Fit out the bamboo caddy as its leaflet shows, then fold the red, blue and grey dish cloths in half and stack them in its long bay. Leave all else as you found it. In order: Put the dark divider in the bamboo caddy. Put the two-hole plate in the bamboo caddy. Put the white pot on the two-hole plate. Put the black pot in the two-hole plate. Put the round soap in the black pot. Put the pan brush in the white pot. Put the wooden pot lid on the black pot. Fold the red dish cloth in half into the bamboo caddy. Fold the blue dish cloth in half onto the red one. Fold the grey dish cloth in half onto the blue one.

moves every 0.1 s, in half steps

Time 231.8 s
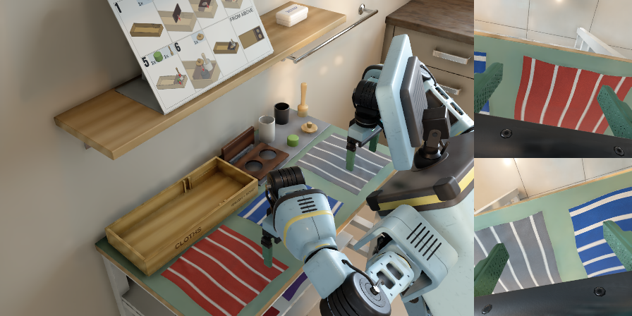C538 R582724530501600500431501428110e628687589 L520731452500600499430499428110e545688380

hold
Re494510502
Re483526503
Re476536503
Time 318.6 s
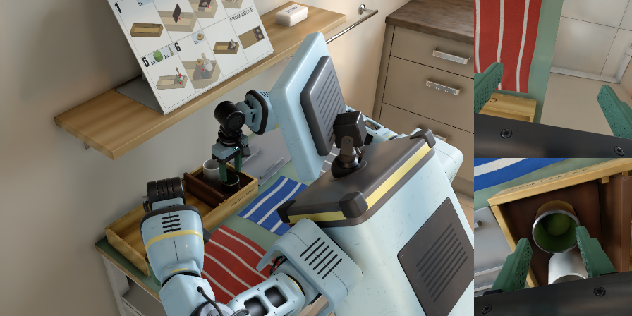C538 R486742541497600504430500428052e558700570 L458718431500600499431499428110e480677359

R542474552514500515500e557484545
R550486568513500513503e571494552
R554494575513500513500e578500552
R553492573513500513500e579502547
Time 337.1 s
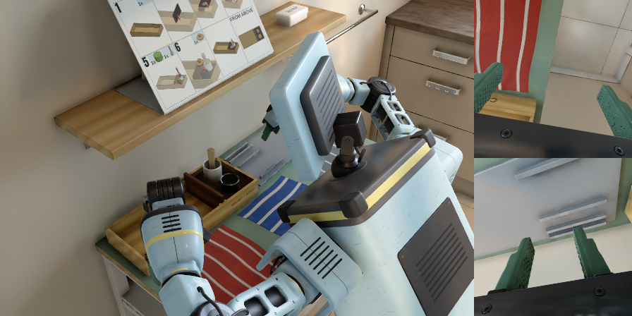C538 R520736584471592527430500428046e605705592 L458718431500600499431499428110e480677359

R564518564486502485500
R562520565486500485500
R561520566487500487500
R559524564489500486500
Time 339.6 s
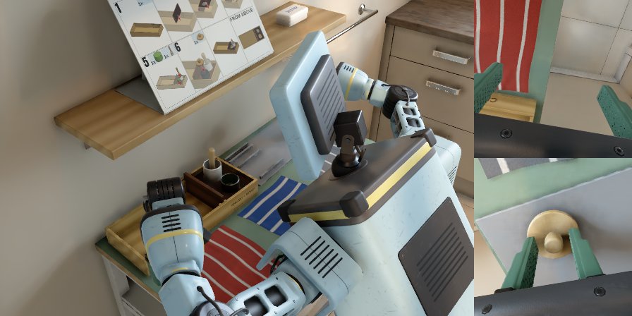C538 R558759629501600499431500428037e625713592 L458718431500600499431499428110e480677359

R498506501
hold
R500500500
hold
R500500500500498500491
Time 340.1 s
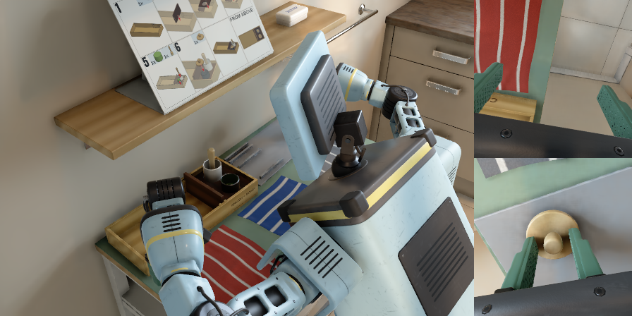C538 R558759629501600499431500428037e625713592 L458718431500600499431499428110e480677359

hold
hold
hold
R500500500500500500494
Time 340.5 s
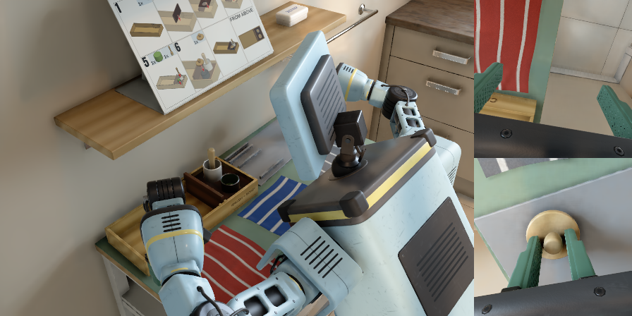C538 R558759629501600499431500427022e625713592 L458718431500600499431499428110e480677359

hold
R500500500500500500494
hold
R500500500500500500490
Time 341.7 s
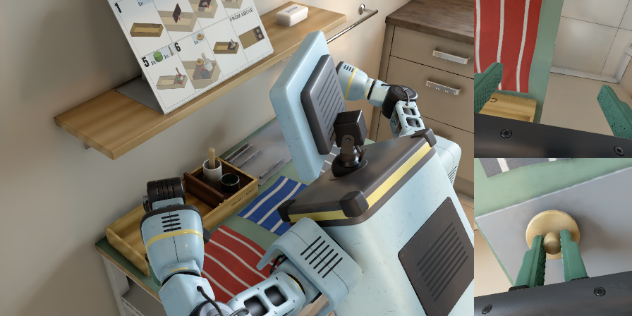C538 R558757628500600499431500427018e625712592 L458718431500600499431499428110e480677359

R491446482
R478454469
R467470455
R459482446
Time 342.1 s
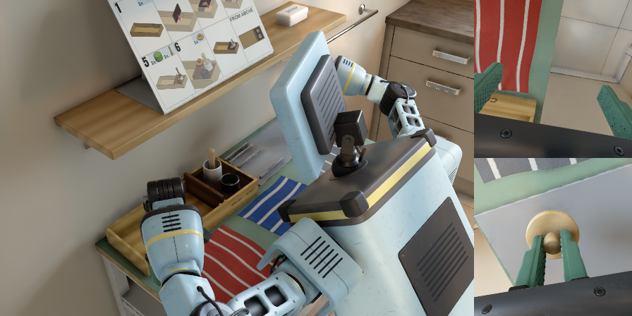C538 R555749624500600499431500427018e622710592 L458718431500600499431499428110e480677359

R454486442e475490502
R451490441500500500500e472488501
R453490440
R452490438
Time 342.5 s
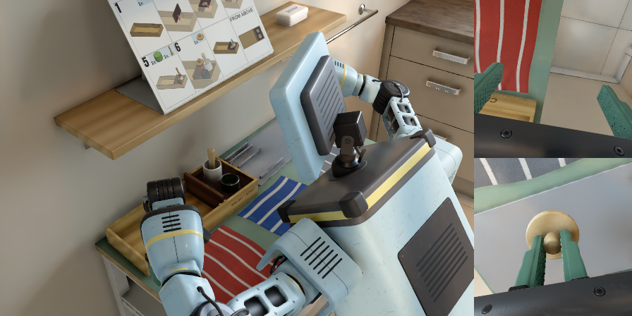C538 R543746610501600500431500427018e616708592 L458718431500600499431499428110e480677359

R453490440
R451490441
R451490441
R453490440e459488495
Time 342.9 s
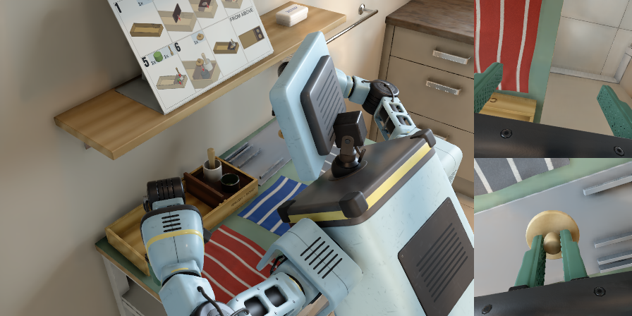C538 R533744597501600500431500427018e607707592 L458718431500600499431499428110e480677359

R453490440
R453488440
R453490440
R453490440e454476487
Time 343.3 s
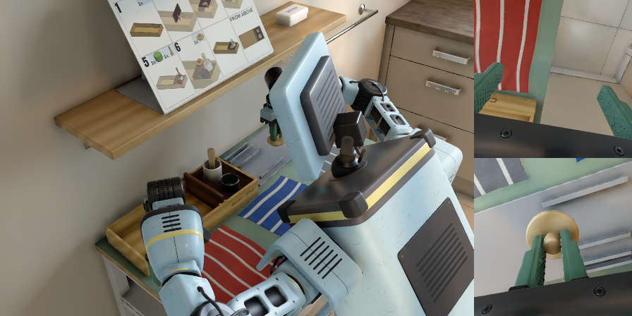C538 R524742586501600500431500427018e597705590 L458718431500600499431499428110e480677359

R451490441e452468483
R451488441e448474481
R453492440
R453492440
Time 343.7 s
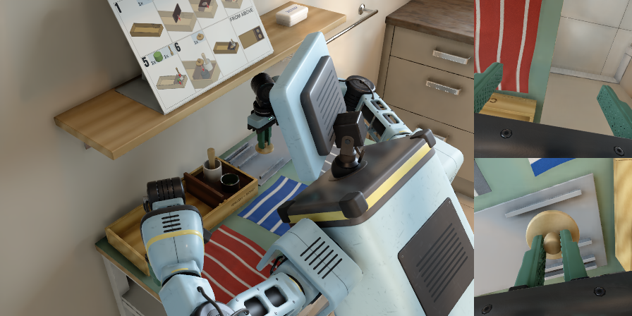C538 R513740573501600500431500427018e586700587 L458718431500600499431499428110e480677359

R451492441
R451494441
R451496441
R449498442e448488467
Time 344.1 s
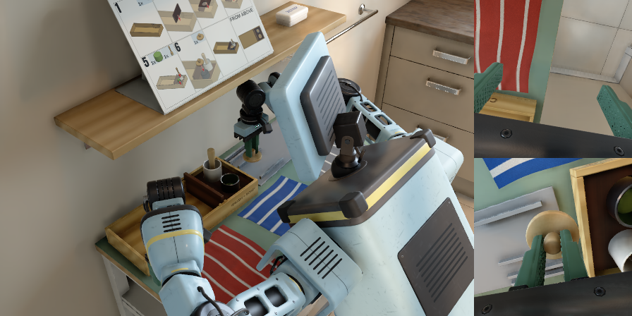C538 R502738559501600500431500427018e574699581 L458718431500600499431499428110e480677359

R449498442
R449498442
R449500442
R451500446
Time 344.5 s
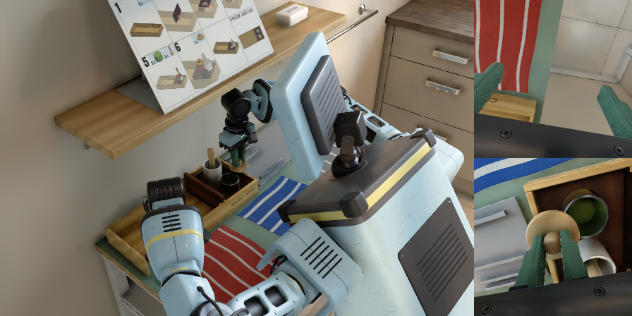C538 R491738547501600500431501427018e562697572 L458718431500600499431499428110e480677359

R457502451498500501500
R474510469
R491516489
R499512498
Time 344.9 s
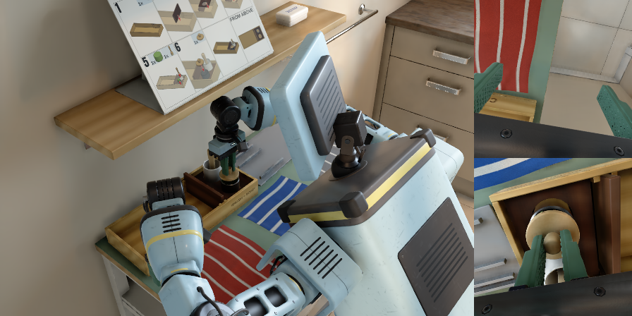C538 R484740540500600499431500427018e555698567 L458718431500600499431499428110e480677359

R500504500
hold
hold
R501502502
hold
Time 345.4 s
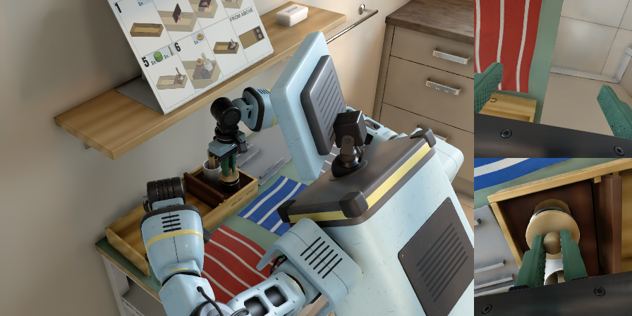C538 R484740540500600499431500427018e556699567 L458718431500600499431499428110e480677359

R500504500
R500506500
R500508500
R500508500
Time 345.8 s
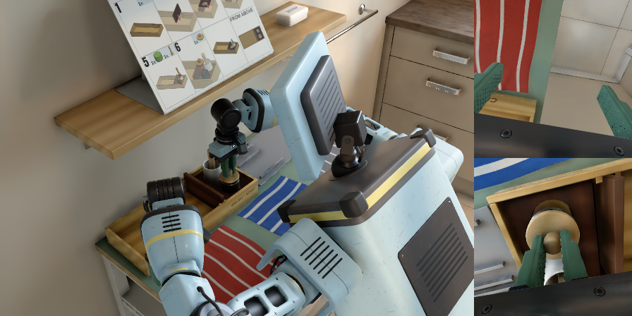C538 R484741540500600499431500427018e556699567 L458718431500600499431499428110e480677359

R500508500
R500506500
R500506500
R500506500
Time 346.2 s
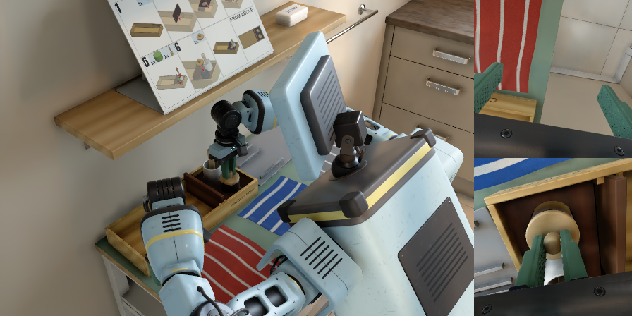C538 R485743540500600499431500427018e556700567 L458718431500600499431499428110e480677359

R500508500
R500508500e500494500
R501506502e497496499
R500500500e497506499
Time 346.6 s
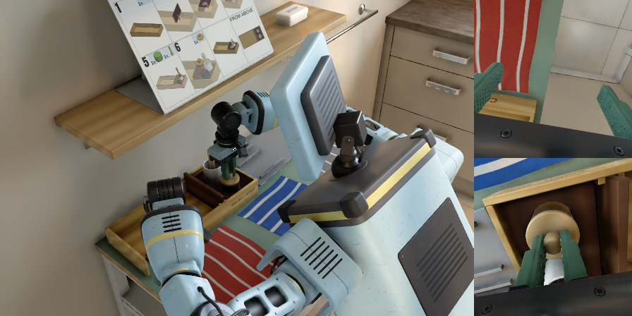C538 R485744540500600500431500427018e556700567 L458718431500600499431499428110e480677359

hold
hold
hold
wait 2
R501500502500500500510
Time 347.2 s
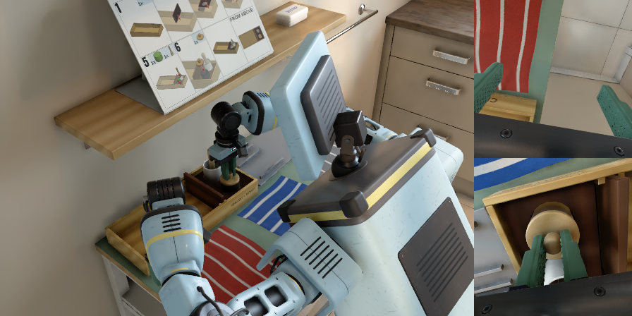C538 R484744540500600499431500427018e556701567 L458718431500600499431499428110e480677359

hold
R500500500500500500520
hold
hold
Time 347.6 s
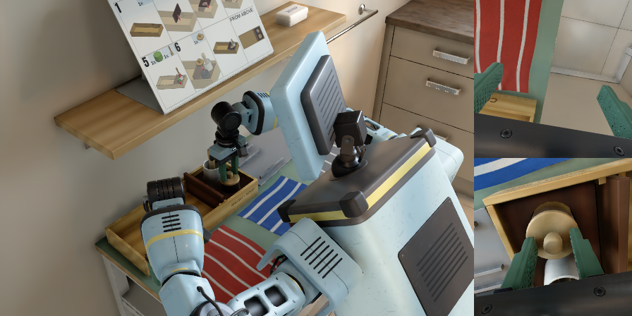C538 R485744540500600500431500427038e556701567 L458718431500600499431499428110e480677359

hold
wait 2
R500494500 L502502506500504500497
R502486499 L504504514500510500489
R502474499 L508508523500518500500
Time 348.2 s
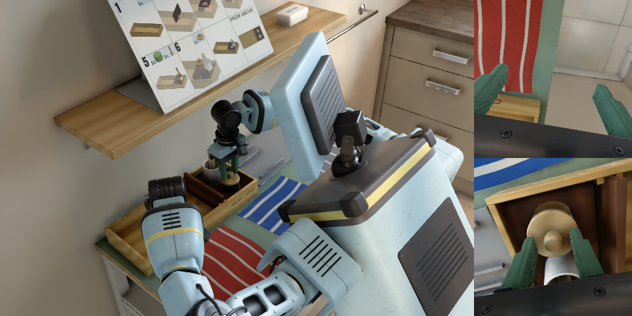C538 R485742540500600500431500427038e556700567 L458719433500600499428499430099e480676360

R503468498502500499503 L511510533502526499493
R506470494502496499500 L511512540503530501500
R508476490500490500500 L512514542501532502495
R513488487500484500500 L512514542500532500500
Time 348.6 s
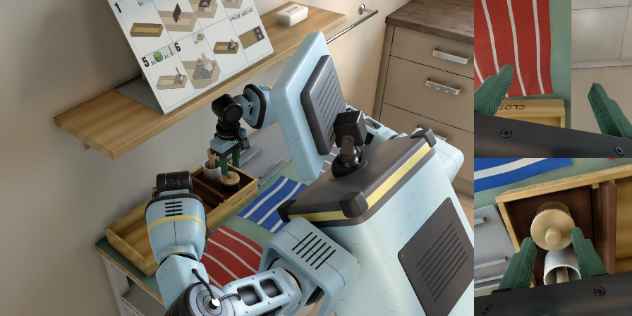C538 R486736538500600500435500424041e556697566 L461722442500600500414499450087e476673365

R518498487500478500500 L512514542500532500494
R520502483500476500500 L511514540502532499500
R520502483500476500500 L511514540502532499494
R519502481500476500500 L511514540501532502500
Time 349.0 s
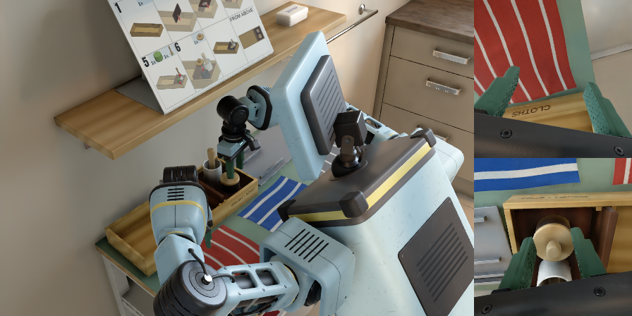C538 R490736535500600500449500414041e557698568 L464725450500600500404500472075e473668373

R517502482500476500503 L511514540501532502495
R518502484500476500500 L513514539500532500500
R520502483500476500500e509492506 L512516542500532500494
R520502483500476500500e511486507 L512516542500532500500
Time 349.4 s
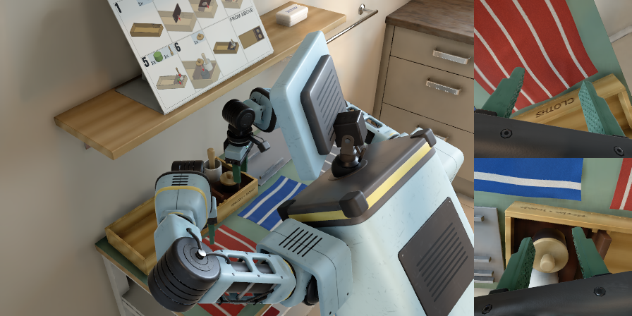C538 R494736531500600500463500407044e559698569 L466728458500600499400500493064e471663381

R520502483500476500500e508480505 L511514540502532499495
R519502481500476500500e507486503 L511514540502530499500
R517500482500478500500e504494502 L511514540501530502494
R518502484500478500500e502500503 L511514540501532502500
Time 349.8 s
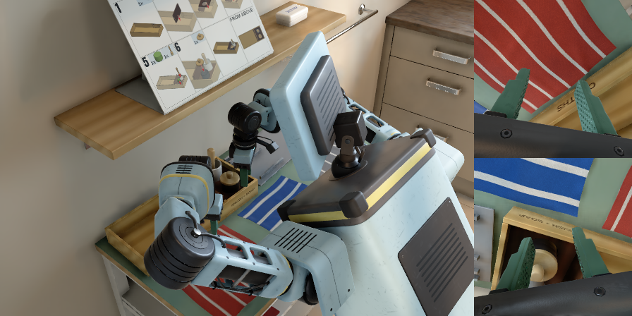C538 R498737527500600500482500402044e560695570 L470731468500600500402500519053e468660391

R518502484500476500500 L511514540500532500495
R517502482500476500500 L510514539500530500500
R518504484499480498500 L511514536500528500500
R513502487500484500500 L508510528502522499500
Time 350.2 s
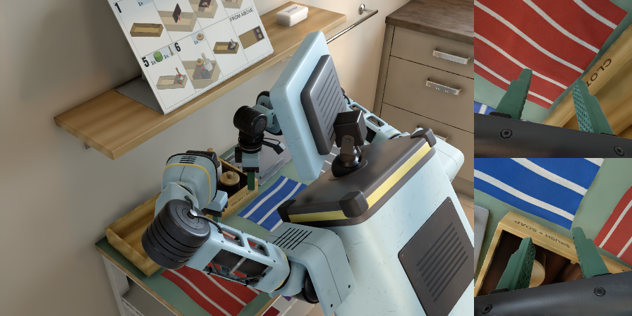C538 R502737523500600500498500400044e561696571 L472734476500600499408500540048e466659400

R507500493500490500500 L505506518502514499500
R502500496
L501500502501502502497
hold
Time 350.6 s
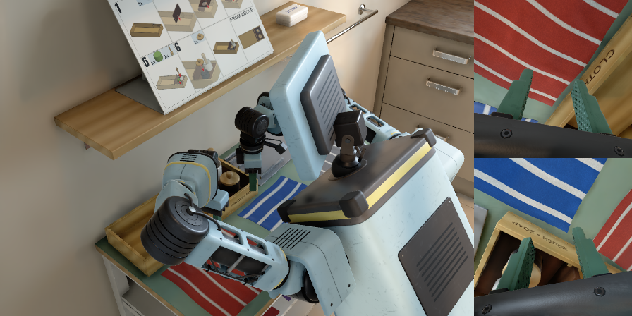C538 R502737523500600500501500400044e561696571 L472735477500600500410500544045e465659403

L500500500500500500500
hold
hold
hold
B500500504
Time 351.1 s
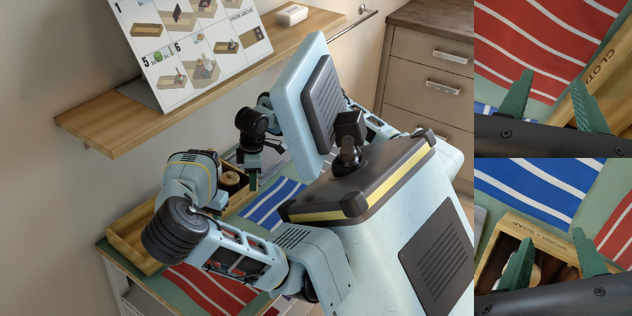C538 R502737523500600500501500400044e561696571 L472735477500600500410500544045e465659403

B500500517
B500500535
B500500551
B500500561
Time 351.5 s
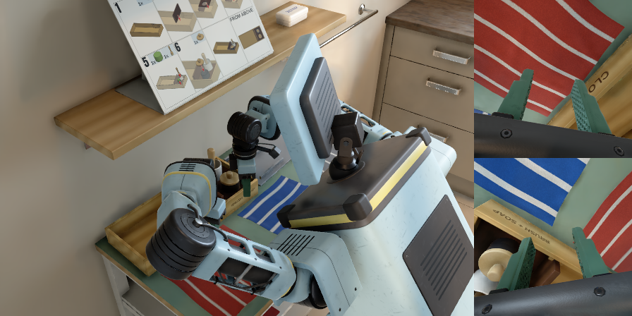C538 R496737515500600500510500401044e550696568 L470735467500600500407500536045e470659392

B500500564
B500500562
B500500554
B500500540
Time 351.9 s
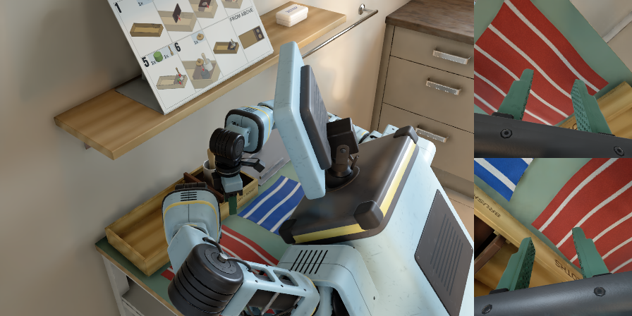C538 R485737497500600500528500404044e529696559 L469735445500600500402500518045e482659371

B500500522
R501500502
hold
hold
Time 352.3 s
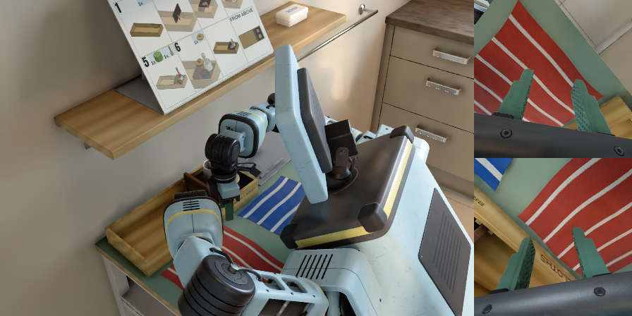C538 R484737493500600500532500405044e524696557 L469735441500600500401500514045e485659367

hold
hold
R503504498500496500500 L499504503500504500500
R507508496500492500500 L499510506500508500500
R511516491500486500500 L499518510500516500500e480516506
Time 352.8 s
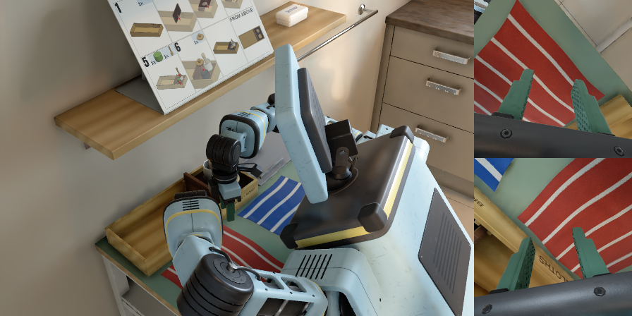C538 R484738493500600500534500406044e524696557 L469736441500600500401500517045e484659368

R515522486500482500500 L499526513500524500500e471528507
R519526481500478500500 L498530515500528500500e471526511
R522528482500476500500 L499532517500528500500
R523528481500474500500 L499532517500530500500
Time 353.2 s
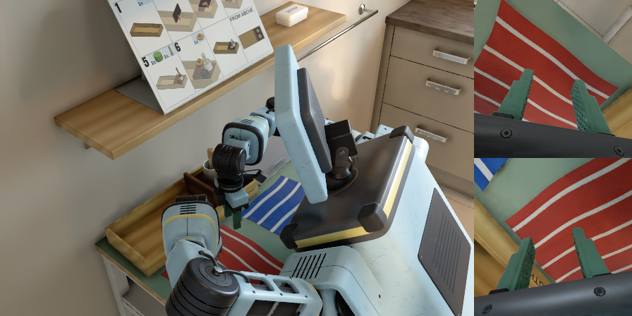C538 R488743489500600500549500413044e523699557 L468742444500600500407500536045e478664371

R522530482500474500500 L499532517500530500500
R522528482500476500500 L496532517500530500500e475524516
R522528482500476500500 L499532517500528500500e471534514
R520528483500476500500 L498532515500528500500e475528516
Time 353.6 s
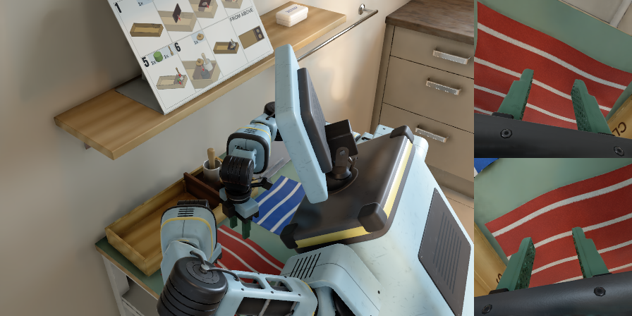C538 R493749485500600500564500423044e522703556 L468749448501600500417501555045e473669375

R518524484500478500500 L498528515501526502500e482518516
R516516488500484500500 L499520513501518502500
R509512492500490500500 L500514504500512500500
L499506503
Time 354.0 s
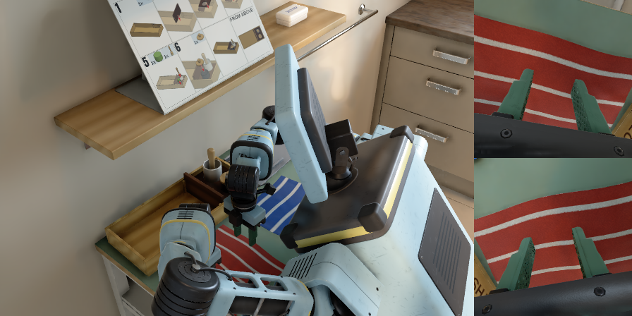C538 R496753483500600500573500432044e522706555 L468753450500600500426500567045e470671377

R502502499
L500500500
hold
hold
R500504500 L500504500
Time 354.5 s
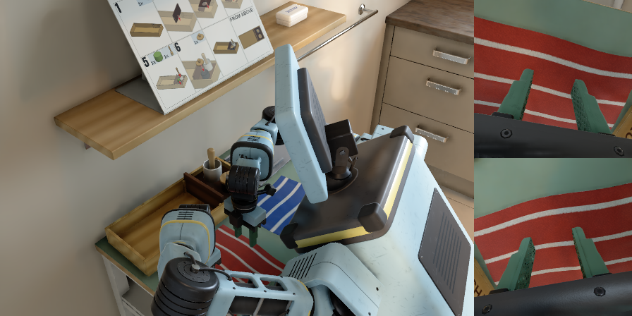C538 R496754482500600500573500432044e521706555 L468754450500600500426500568045e470672378

R500510500 L500510500
R500512500 L500512500e492514503
R500512500 L500512500e492516498
R500512500 L500512500e493514500
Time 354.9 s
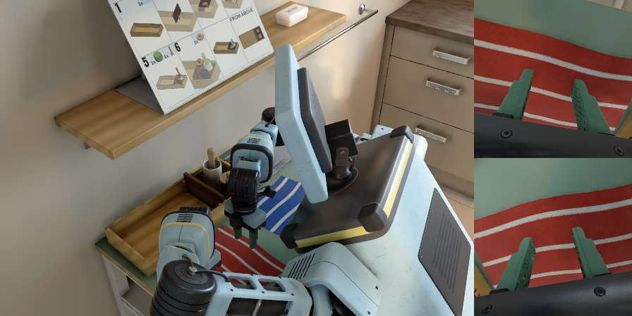C538 R496755482500600500573500432044e521707555 L468755451500600500426500568045e469674378

R500512500 L500512500e493514500
R500510500 L500510500e494512502
R500512500 L499512498e495510503
R500512500 L499512498e497508502
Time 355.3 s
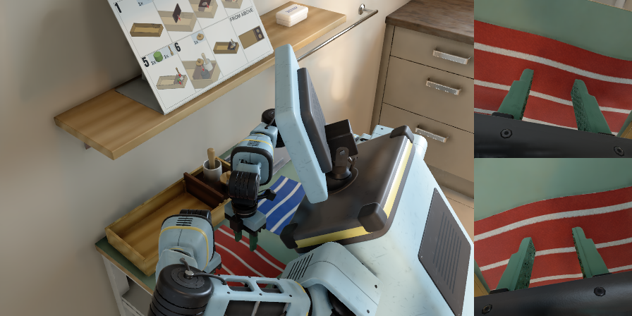C538 R496758482500600500573500432044e521708555 L468758451500600500426500568045e468676378

R502512499 L500512500e497506502
R502512499 L500512500e497506502
R500510500 L498512501
R500512500 L498512501
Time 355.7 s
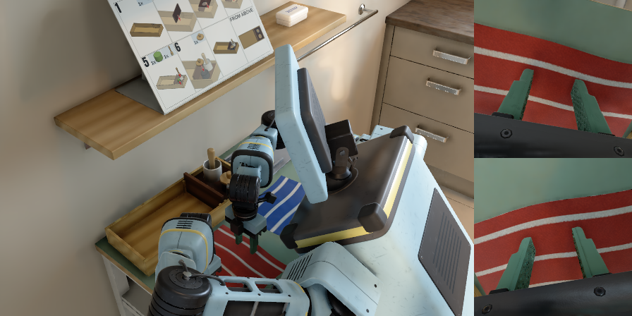C538 R497761482500600500573500432044e521710555 L468761450500600500426500568045e467677378

R500512500 L500510500
R501510502 L500510500
R501506502
R500502500
